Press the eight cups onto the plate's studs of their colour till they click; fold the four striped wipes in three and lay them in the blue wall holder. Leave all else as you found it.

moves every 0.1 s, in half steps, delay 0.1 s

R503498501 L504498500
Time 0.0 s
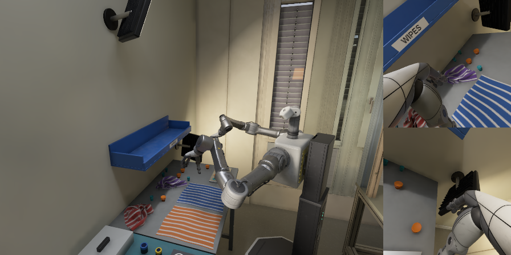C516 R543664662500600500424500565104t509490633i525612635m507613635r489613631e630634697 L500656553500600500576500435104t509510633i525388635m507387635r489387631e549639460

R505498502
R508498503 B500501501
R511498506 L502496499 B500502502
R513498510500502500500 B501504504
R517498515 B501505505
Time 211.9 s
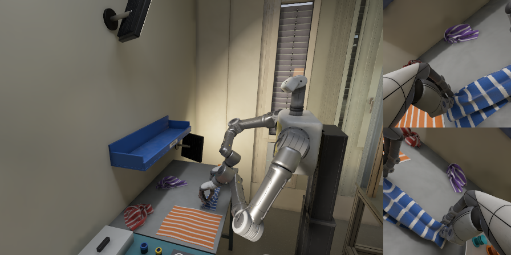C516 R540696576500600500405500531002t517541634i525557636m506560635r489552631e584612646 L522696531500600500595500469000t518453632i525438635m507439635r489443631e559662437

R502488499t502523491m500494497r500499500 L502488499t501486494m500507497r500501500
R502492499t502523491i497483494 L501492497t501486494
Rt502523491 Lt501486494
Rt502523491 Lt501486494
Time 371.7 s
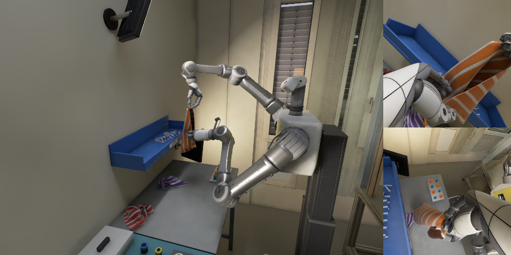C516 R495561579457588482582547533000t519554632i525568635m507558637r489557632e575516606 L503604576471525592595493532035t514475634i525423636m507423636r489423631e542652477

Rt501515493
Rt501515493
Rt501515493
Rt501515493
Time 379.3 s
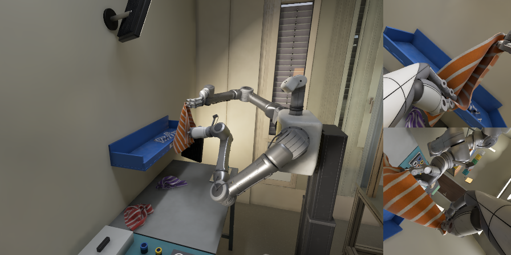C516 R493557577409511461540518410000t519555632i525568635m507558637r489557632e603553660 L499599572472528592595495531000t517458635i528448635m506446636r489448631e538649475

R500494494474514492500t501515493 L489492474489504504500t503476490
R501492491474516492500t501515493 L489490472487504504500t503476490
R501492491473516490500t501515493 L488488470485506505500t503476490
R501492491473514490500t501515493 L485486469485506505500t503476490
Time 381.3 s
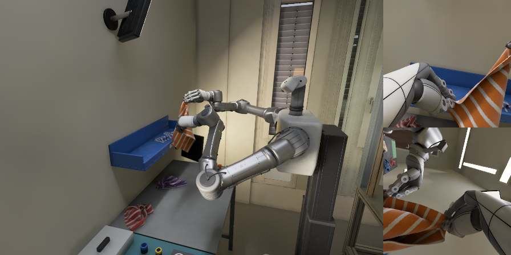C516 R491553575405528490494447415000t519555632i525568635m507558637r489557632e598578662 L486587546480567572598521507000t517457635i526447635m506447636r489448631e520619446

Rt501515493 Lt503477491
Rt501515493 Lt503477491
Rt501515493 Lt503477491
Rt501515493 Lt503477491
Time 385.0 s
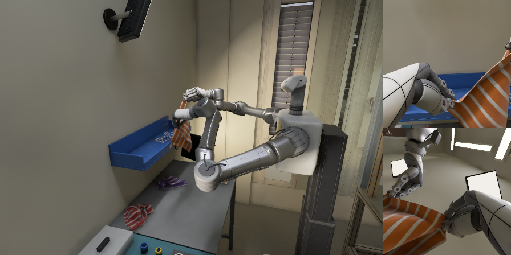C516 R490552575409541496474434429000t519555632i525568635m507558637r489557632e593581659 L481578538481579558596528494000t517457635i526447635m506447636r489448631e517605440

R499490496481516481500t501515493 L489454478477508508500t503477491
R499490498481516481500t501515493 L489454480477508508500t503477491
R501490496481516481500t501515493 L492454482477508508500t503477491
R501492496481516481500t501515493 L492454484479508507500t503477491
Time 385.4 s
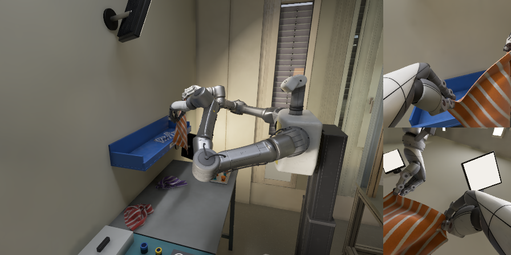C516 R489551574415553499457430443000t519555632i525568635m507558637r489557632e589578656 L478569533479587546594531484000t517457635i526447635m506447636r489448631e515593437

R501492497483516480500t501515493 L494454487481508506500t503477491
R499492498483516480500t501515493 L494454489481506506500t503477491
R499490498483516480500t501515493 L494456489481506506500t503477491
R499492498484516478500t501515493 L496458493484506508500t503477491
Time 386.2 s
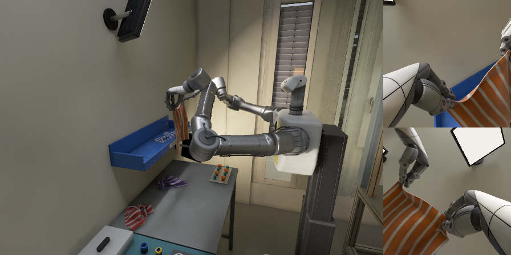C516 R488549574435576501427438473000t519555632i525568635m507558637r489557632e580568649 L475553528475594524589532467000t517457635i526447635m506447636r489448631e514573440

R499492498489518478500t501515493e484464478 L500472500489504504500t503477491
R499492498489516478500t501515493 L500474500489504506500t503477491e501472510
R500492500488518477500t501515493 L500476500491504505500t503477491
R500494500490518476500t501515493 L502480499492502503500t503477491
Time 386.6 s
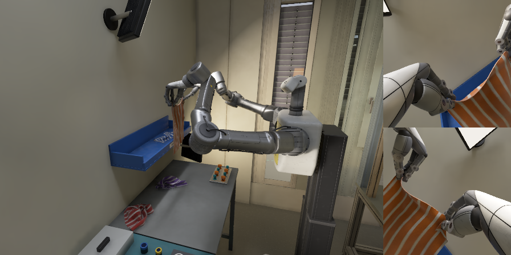C516 R488549574448586501415449488000t519555632i525568635m507558637r489557632e577561645 L474547528473595517586532461000t517457635i526447635m506447636r489448631e514566442

R499496498492518475500t501515493 L502484499494502502500t503477491
R499494498494518477500t501515493 L503488501t503477491
R499494498494518477500t501515493 L503492501498502501500t503477491
Rt501515493 L503496497t503477491
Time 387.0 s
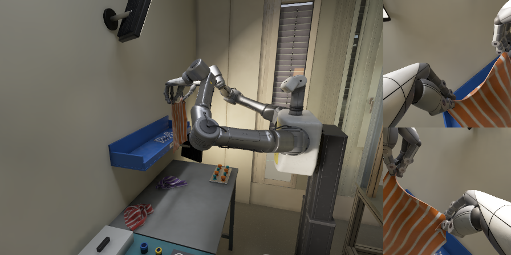C516 R488549573465593501407464502000t519555632i525568635m507558637r489557632e574554639 L473545528472595514586531459000t517457635i526447635m506447636r489448631e514563443

R503498501500504494500t501515493 L502498493t503477491
Rt501515493 L503498495t503477491
Rt501515493 Lt503477491
R504498501501500502500t501515493 Lt503477491
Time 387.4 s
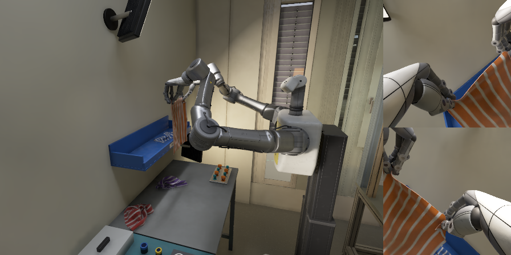C516 R488549573469595502405469505000t519555632i525568635m507558637r489557632e572552636 L473544527472595514586531458000t517457635i526447635m506447636r489448631e514563443

Rt501515493 Lt503477491
Rt501515493 Lt503477491
Rt501515493 Lt503477491
Rt501515493 Lt503477491
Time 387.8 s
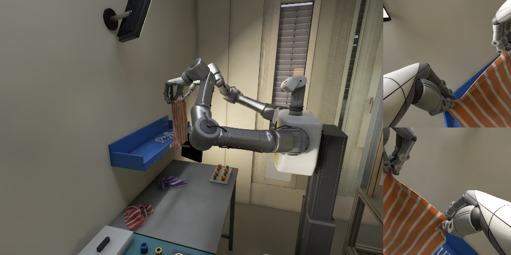C516 R488549573469595502405469505000t519555632i525568635m507558637r489557632e572552636 L473544527472595514586531458000t517457635i526447635m506447636r489448631e514563443

Rt501515493 Lt503477491
Rt501515493 L504498501t503477491
Rt501515493 Lt503477491
Rt501515493 Lt503477491
Rt501515493 L504498501t503477491
Rt501515493 Lt503477491
R496494499t501515493 L497494499501498502500t503477491
R484488497499500503500t501515493 L484488497501498504500t503477491
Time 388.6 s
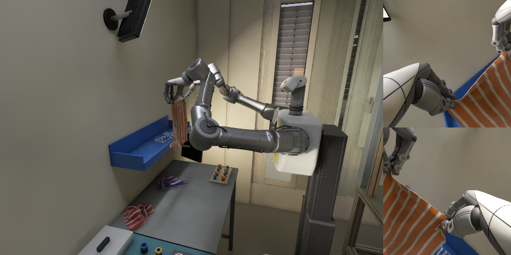C516 R488549573469595502405469505000t519555632i525568635m507558637r489557632e572552636 L473544527472595514586531458000t517457635i526447635m506447636r489448631e514563443

R469480496500500506500t501515493 L468480494502496506500t503477491
R454474494501500508500t501515493 L453476490503494508500t503477491
R444474496501500508500t501515493 L444476491503494509500t503477491
R441480494499500511500t501515493 L441480492503496509500t503477491
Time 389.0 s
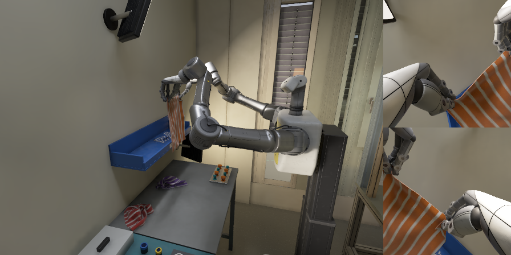C516 R481545573466594502406466505000t519555632i525568635m507558637r489557632e569551633 L466541526469594514586534461000t517457635i526447635m506447636r489448631e514561444

R440486497499500511500t501515493 L439486495505498509500t503477491
R439492499501500510500t501515493 L438490497505498509500t503477491
R439496499501500510500t501515493 L439496499503498509500t503477491
R439500501499500511500t501515493 L439500499503500509500t503477491
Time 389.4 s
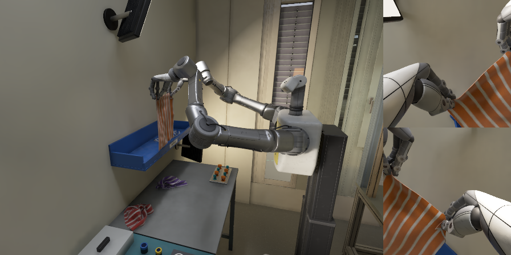C516 R468542572461592502408461505000t519555632i525568635m507558637r489557632e565551626 L453538525464592516585540464000t517457635i526447635m506447636r489448631e514562445

R440504503499500511500t501515493e480510471 L441502501503500509500t503477491
R442506504501500510500t501515493 L442504502503500509500t503477491
R448508507501500510500t501515493 L445508506503500509500t503477491
R450510508499500511500t501515493 L448512507503500509500t503477491
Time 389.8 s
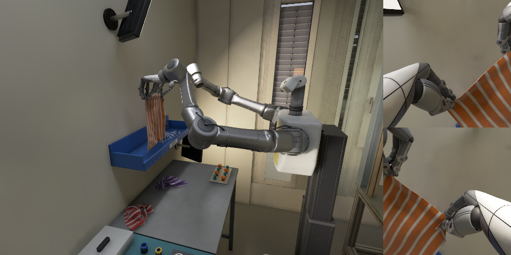C516 R454543572456590502410456504000t519555632i525568635m507558637r489557632e561552620 L439538525459590517582545465000t517457635i526447635m506447636r489448631e513563448

R451514510499500511500t501515493 L450514508503498509500t503477491e496512518
R451516512499502511500t501515493 L451516510505500509500t503477491
R451518512501502510500t501515493 L453514509505500509500t503477491
R453518511501500510500t501515493 L453518509503500509500t503477491
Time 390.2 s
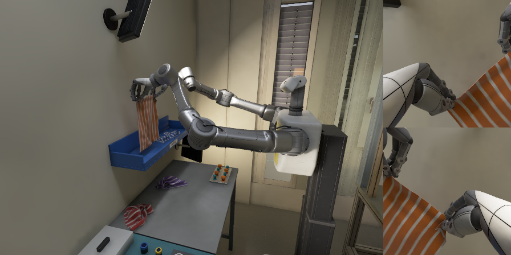C516 R443546573451587502413450504000t519555632i525568635m507558637r489557632e557555614 L428541526454587519580550466000t517457635i526447635m506447636r489448631e512565451

R453518511499500511500t501515493 L453516511503500509500t503477491
R454518513499500509500t501515493 L454516513503500509500t503477491
R456516515501500508500t501515493 L456514513503500509500t503477491
R461514511501500508500t501515493 L461514511503500508500t503477491
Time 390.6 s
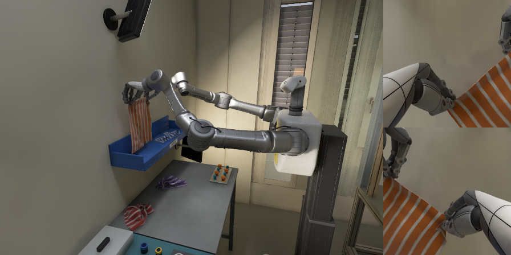C516 R432549575446584502416446504000t519555632i525568635m507558637r489557632e554559608 L417545528450584521577554467000t517457635i526447635m506447636r489448631e511568456

R470510510501500508500t501515493 L470510506502500506500t503477491
R481506506500500506500t501515493 L480506504502498506500t503477491
R491502505t501515493 L489502504t503477491
Rt501515493 Lt503477491
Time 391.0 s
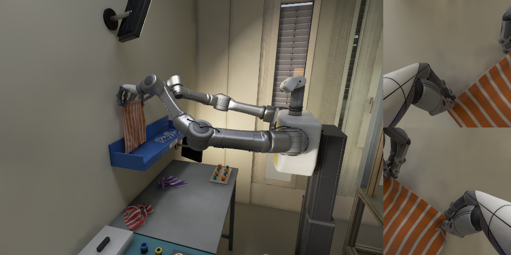C516 R424552577443582503418442504000t519555632i525568635m507558636r489557632e552560603 L409548530447582522575558468000t517457635i526447635m506447636r489448631e511569460

Rt501515493 L505498503501500502500t503477491
Rt501515493 L507498502t503477491
Rt501515493 Lt503477491
Rt501515493 Lt503477491
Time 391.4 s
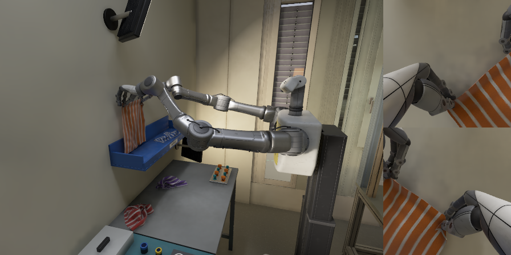C516 R423552577442581503419442504000t519555632i525568635m507558636r489557632e551560602 L408548530445581522574559468000t517457635i526447635m506447636r489448631e510570461

Rt501515493 Lt503477491
R506500504t501515493 Lt503477491
Rt501515493 L505496503t503477491
R508498504t501515493 Lt503477491
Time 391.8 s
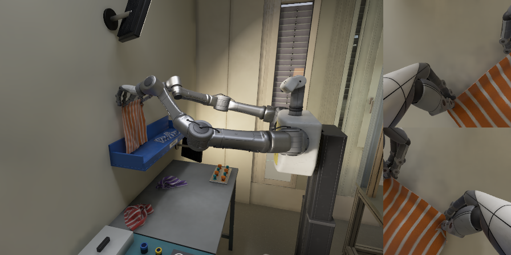C516 R423552577442581503419442504000t519555632i525568635m507558636r489557632e551561602 L408548530445581522574559468000t517457635i526447635m506447636r489448631e510570461

Rt501515493 Lt503477491
Rt501515493 Lt503477491
Rt501515493 Lt503477491
Rt501515493 Lt503477491
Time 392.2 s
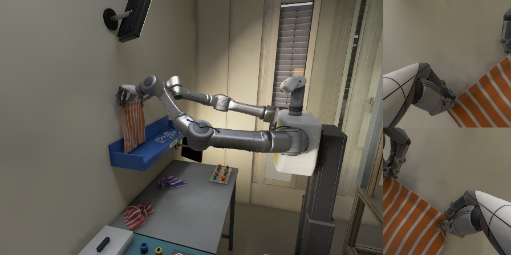C516 R423552577442581503419442504000t519555632i525568635m507558636r489557632e551561602 L408548530445581522574559468000t517457635i526447635m506447636r489448631e510570461

Rt501515493 Lt503477491
Rt501515493 Lt503477491
Rt501515493 Lt503477491
Rt501515493 Lt503477491
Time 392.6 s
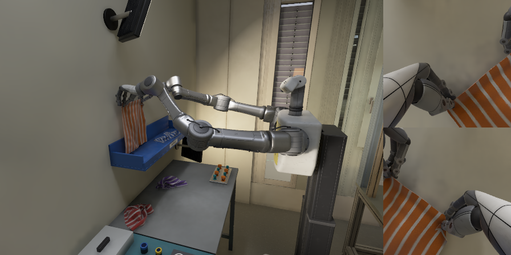C516 R423552577442581503419442504000t519555632i525568635m507558636r489557632e551561602 L408548530445581522574559468000t517457635i526447635m506447636r489448631e510570461

R507500502t501515493 L506502500t503477491
R511508501t501515493e501504504 L508508499499500498500t503477491
R516518499t501515493 L514516497t503477491
R522524497499502498500t501515493 L520524496499500496500t503477491
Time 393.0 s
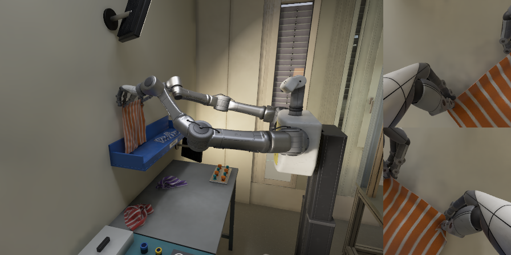C516 R423553577442581503419442504000t519555632i525568635m507558636r489557632e552561603 L408549530446581522575559468000t517457635i526447635m506447636r489448631e510570460

R528526495498502494500t501515493 L527528493498502494500t503477491
R533520491499500492500t501515493 L531522492497502492500t503477491
R536518488499498490500t501515493 L537518490497500491500t503477491
R539516489499500490500t501515493 L539514489497500491500t503477491
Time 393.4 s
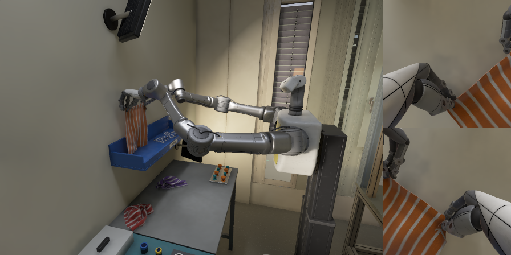C516 R428558576444583503417444505000t519555632i525568635m507558636r489557632e553564609 L413555529449583522577556467000t517457635i526447635m506447636r489448631e511574455

R539516491499500490500t501515493 L537514492495500491500t503477491e503500482
R537518490499500490500t501515493 L535516492495500491500t503477491
R533520491499500490500t501515493 L535516491495500491500t503477491
R533522491499500490500t501515493 L534522493497502491500t503477491
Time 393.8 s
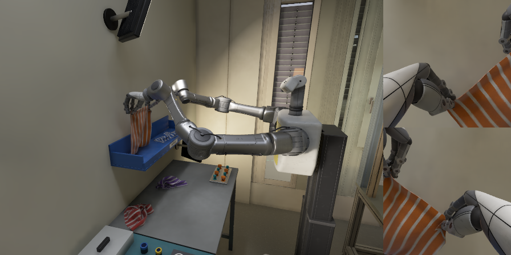C516 R435562573450586502414450505000t519555632i525568635m507558636r489557632e554565613 L420558526454587519580550466000t517457635i526447635m506447636r489448631e511575450

R531524492499500492500t501515493 L531524492497502491500t503477491
R529526492499500492500t501515493 L529526492497500492500t503477491
R527528493500500494500t501515493 L527526493496500493500t503477491
R528528495500500494500t501515493e503508509 L528530495496500493500t503477491
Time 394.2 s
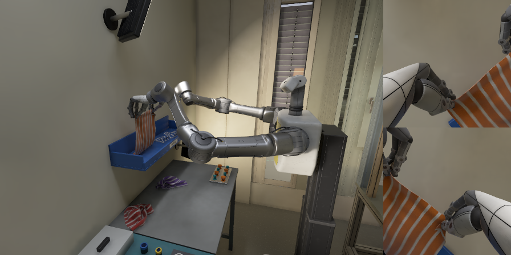C516 R441568571455589502411455505000t519555632i525568635m507558636r489557632e555568616 L426563524459589518582545465000t517457635i526447635m506447636r489448631e512578446

R528528495499498492500t501515493 L528528495497500492500t503477491
R528528495499498492500t501515493 L527528493497500492500t503477491
R527528493500500494500t501515493 L527528493t503477491
R527528493500500494500t501515493 L527528493496500495500t503477491
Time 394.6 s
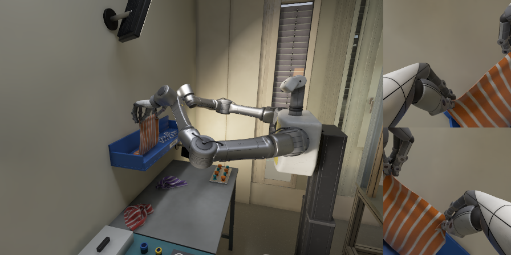C516 R446574570459591502409459505000t519555632i525568635m507558637r489557632e557570620 L431570523463592516584540464000t517457635i526447635m506447636r489448631e513581442

R527528493499500492500t501515493 L527528493496500493500t503477491
R523524494t501515493 L525524494497500492500t503477491
R522520495498500494500t501515493 L522518495498500494500t503477491
R516516497t501515493 L516514497t503477491
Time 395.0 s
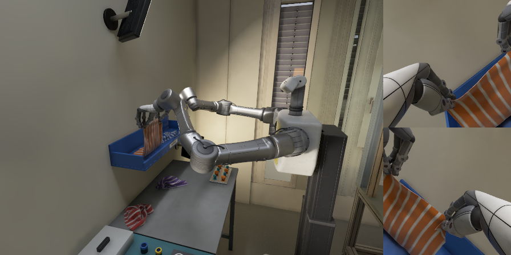C516 R451580568463593502407463505000t519555632i525568635m507558637r489557632e558573622 L436576521467593514586536464000t517457635i526447635m506447636r489448631e514584439

R512508498t501515493 L510508499t503477491
R507502502501500497500t501515493 L507502502t503477491
R505498503t501515493 Lt503477491
R504498501t501515493 L505498503499500498500t503477491
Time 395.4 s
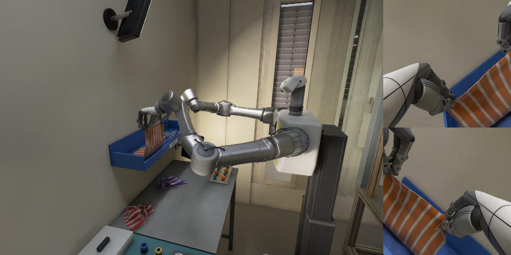C516 R453583568465594501406465505000t519555632i525568635m507558637r489557632e558574622 L438579520468594514586535464000t517457635i526447635m506447636r489448631e514586437

Rt501515493 L504498501t503477491
Rt501515493 Lt503477491
Rt501515493 Lt503477491
Rt501515493 Lt503477491
Rt501515493 Lt503477491
Rt501515493 Lt503477491
R499500504499502503500t501515493 L499500503t503477491
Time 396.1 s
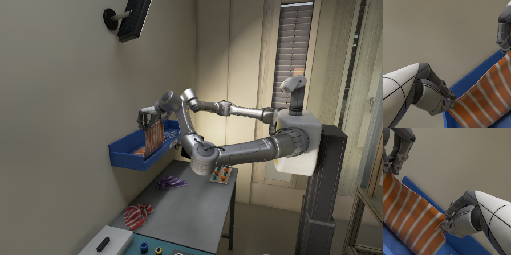C516 R453583568466594502406466505000t519555632i525568635m507558637r489557632e558574622 L438579521469594514587534464000t517457635i526447635m506447636r489448631e514585438

R494504506499504503500t501515493 L493504504501502502500t503477491
R484512508501506504500t501515493 L484510508500502506500t503477491
R476516510502506506500t501515493 L476516510500500506500t503477491
R472520511500506506500t501515493 L472520511503498508500t503477491
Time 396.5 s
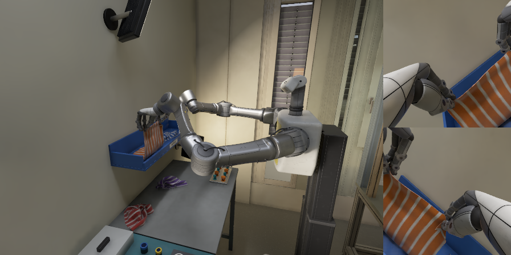C516 R450585568464593503407464508000t519555632i525568635m507558637r489557632e557575621 L435580522467593514586536463000t517457635i526447635m506447636r489448631e514586438

R475522513501506508500t501515493 L474524511503498508500t503477491
R477526512501506510500t501515493 L476524510503500509500t503477491
R478526511501506510500t501515493 L478522509503500509500t503477491
R478524509501504510500t501515493 L478524509503498509500t503477491
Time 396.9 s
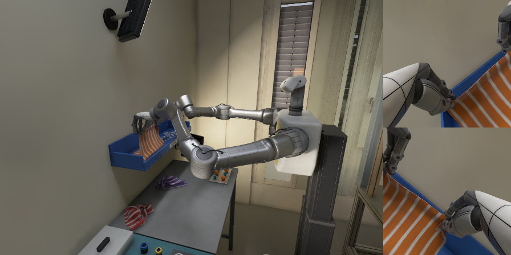C516 R444590571459591505410459511000t519555632i525568635m507558636r489557632e556579619 L428585524462591516584541464000t517457635i526447635m506447636r489448631e514590441

R478524509502504512500t501515493e494522487 L478526509506498511500t503477491
R478526511502504512500t501515493 L476526510506498511500t503477491
R478526511501504510500t501515493 L478526509503500509500t503477491
R478526509501504510500t501515493 L478528509503500509500t503477491
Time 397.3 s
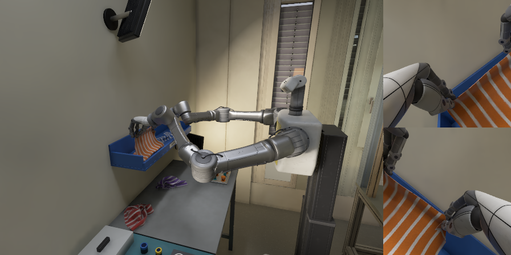C516 R438595572453588507413452513000t519555632i525568635m507558636r489557632e555584617 L423591525456588518581547467000t517457635i526447635m506447636r489448631e514596443

R476526510501504510500t501515493 L478526509503498509500t503477491e501522516
R477526512501506510500t501515493 L476526510503498509500t503477491
R478526509502504512500t501515493 L476524510504498511500t503477491
R478526509502504512500t501515493 L478526509504498511500t503477491
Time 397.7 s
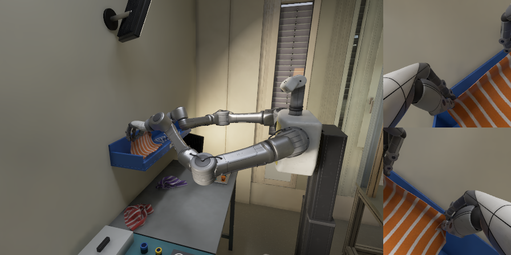C516 R432601574448585510417447516000t519555632i525568635m507558636r489557632e554589614 L417597527451585519579553468000t517457635i526447635m506447636r489448631e514600445

R478526511501504510500t501515493 L478526509503498509500t503477491
R480524509501504510500t501515493 L478524509503500509500t503477491
R482522510501504510500t501515493 L482520508503500509500t503477491
R485518507501504508500t501515493 L487516506503498508500t503477491
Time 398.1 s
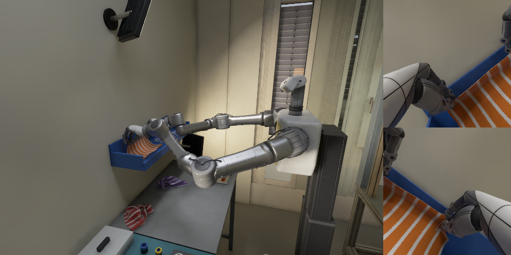C516 R426606576442581512421441517000t519555632i525568635m507558636r489557632e553594610 L411602529445581521575559470000t517457635i526447635m506447636r489448631e515606449

R492510507t501515493 L491512505502498506500t503477491
R497504503501502504500t501515493 L495506504t503477491
Rt501515493 Lt503477491
Rt501515493 Lt503477491
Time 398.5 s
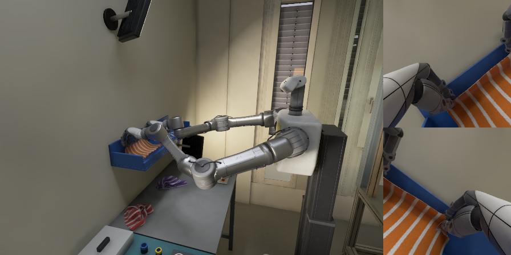C516 R424609577440579514423438518000t519555632i525568635m507557636r489557632e553597607 L409605530443579522574561471000t517457635i526447635m506447636r489448631e515609451

Rt501515493 Lt503477491
Rt501515493 Lt503477491
R505498503t501515493 Lt503477491
Rt501515493 L506498500t503477491
R511498501499498496500t501515493 L512498498499500498500t503477491
R516500499498496494500t501515493 L518500496498500494500t503477491
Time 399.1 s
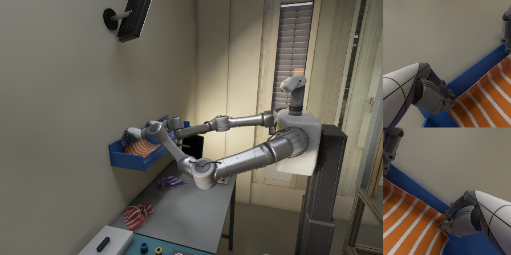C516 R424609577440579514423438518000t519555632i525568635m507557636r489557632e553597607 L409605530443579522574561471000t517457635i526447635m506447636r489448631e515609451

R521500499497494492500t501515493 L523502494497500491500t503477491
R525504498497492491500t501515493e504488518 L529506492496500489500t503477491
R525506498498492488500t501515493e506486517 L531508492496500489500t503477491
R525506498498492488500t501515493 L529510492496500489500t503477491
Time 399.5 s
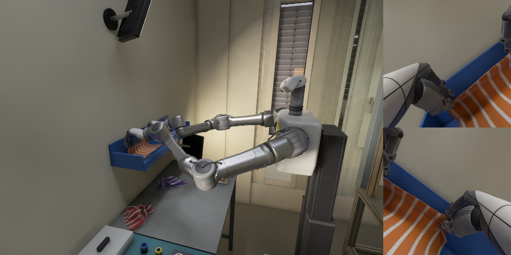C516 R428610576444582510419443515000t519555632i525568635m507558636r489557632e554596610 L414606528448583520577556470000t517457635i526447635m506447636r489448631e516608448

R524506496498492488500t501515493 L527512493496500489500t503477491
R524510496498490488500t501515493 L527514493496500489500t503477491
R522510497499488490500t501515493 L527514493495500491500t503477491
R522510497499488490500t501515493 L527516493495500491500t503477491
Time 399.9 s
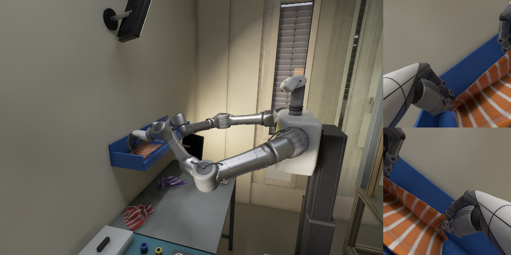C516 R432613575451587506414450510000t519555632i525568635m507558636r489557632e555594615 L419610527454587518581549469000t517457635i526447635m506447636r489448631e516608445

R522512497499488490500t501515493 L525518494495500491500t503477491e501496491
R522512497499488490500t501515493 L525518494497500491500t503477491
R522512497499488490500t501515493 L523520492497500491500t503477491
R520512497499488490500t501515493 L523520494497500492500t503477491
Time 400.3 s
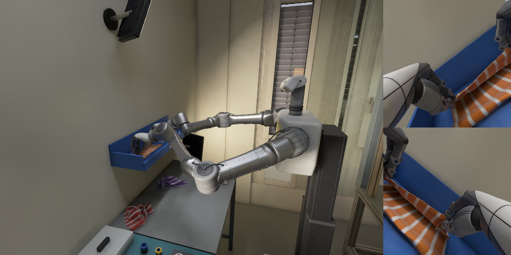C516 R436616573456590501410456502000t519555632i525568635m507558636r489557632e557593618 L424614525460590516584543468000t517457635i526447635m506447636r489448631e517608442

R518512498499488492500t501515493 L520518496496500493500t503477491
R516510499500488494500t501515493 L518516496496500495500t503477491
R513508500499492496500t501515493 L514512497498500494500t503477491
R511504501499494496500t501515493 L512506498t503477491
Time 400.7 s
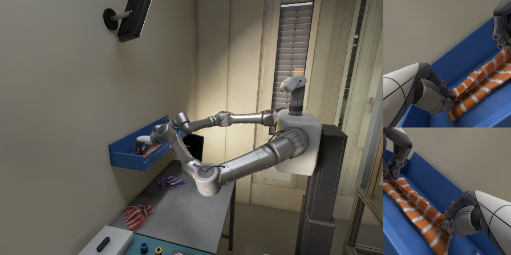C516 R439618572461592498408461495000t519555632i525568635m507558636r489557632e558592621 L427618524464592514586539467000t517457635i526447635m506447636r489448631e518609440

Rt501515493 L508500499t503477491
Rt501515493 Lt503477491
Rt501515493 Lt503477491
Rt501515493 Lt503477491
Rt501514493 Lt502478491i495513494m500507496
R504498501t499504497i499493497m499498497r500505500 Lt501487495i497505498m501500498r500494501
